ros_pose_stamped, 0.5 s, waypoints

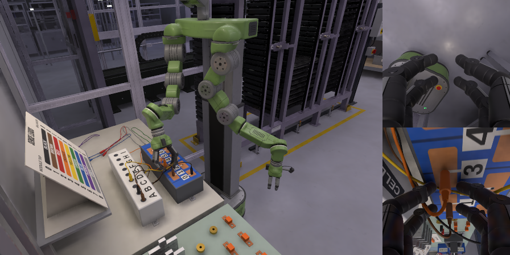R 495 218 933, 9 41 -91, -98 21 0, 26, tips 18 -20 146, 18 22 146, -18 22 147, -18 -22 146. L 4 490 669, 0 1 -100, 89 47 0, 24, tips 18 20 146, 18 -20 147, -18 -20 147, -18 20 147. Base. Camera 926 927 1586, -56 -67 -49, -75 66 -6
right_pose: {position: {x: 0.4947, y: 0.2185, z: 0.9329}, orientation: {x: -0.612, y: 0.761, z: 0.134, w: 0.165}}
right_gripper: {position: 0.0263}
right_thumb: {thumb_x: 0.0184, thumb_y: -0.0204, thumb_z: 0.1464}
right_index: {index_x: 0.0184, index_y: 0.0219, index_z: 0.1464}
right_middle: {middle_x: -0.0184, middle_y: 0.0220, middle_z: 0.1466}
right_ring: {ring_x: -0.0184, ring_y: -0.0218, ring_z: 0.1464}
left_pose: {position: {x: 0.0036, y: 0.4899, z: 0.6694}, orientation: {x: -0.517, y: -0.856, z: -0.003, w: 0.002}}
left_gripper: {position: 0.0235}
left_thumb: {thumb_x: 0.0185, thumb_y: 0.0198, thumb_z: 0.1465}
left_index: {index_x: 0.0184, index_y: -0.0197, index_z: 0.1466}
left_middle: {middle_x: -0.0184, middle_y: -0.0198, middle_z: 0.1466}
left_ring: {ring_x: -0.0184, ring_y: 0.0197, ring_z: 0.1466}
base: {forward: 0.0000, left: 0.0000, turn_left: 0.000}

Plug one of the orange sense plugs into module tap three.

right_pose: {position: {x: 0.4950, y: 0.2185, z: 0.9499}, orientation: {x: -0.611, y: 0.762, z: 0.134, w: 0.169}}
right_gripper: {position: 0.0295}
right_thumb: {thumb_x: 0.0184, thumb_y: -0.0236, thumb_z: 0.1472}
right_index: {index_x: 0.0184, index_y: 0.0220, index_z: 0.1470}
right_middle: {middle_x: -0.0184, middle_y: 0.0219, middle_z: 0.1467}
right_ring: {ring_x: -0.0184, ring_y: -0.0216, ring_z: 0.1465}
left_pose: {position: {x: 0.0038, y: 0.4900, z: 0.6692}, orientation: {x: -0.517, y: -0.856, z: -0.002, w: 0.002}}
left_gripper: {position: 0.0233}
left_index: {index_x: 0.0184, index_y: -0.0196, index_z: 0.1466}
left_middle: {middle_x: -0.0184, middle_y: -0.0197, middle_z: 0.1465}
left_ring: {ring_x: -0.0184, ring_y: 0.0194, ring_z: 0.1465}
base: {forward: 0.0001, left: 0.0001, turn_left: 0.000}
